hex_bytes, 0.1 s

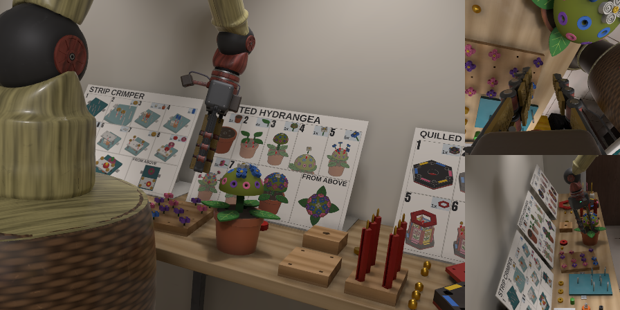R -49 250 1149, -20 97 -17, -2 -18 -98, 33. Base. Camera 412, 2 19 98, 100 -8 0

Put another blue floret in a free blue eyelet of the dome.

7267DD8C686C85C8ABC07800800800
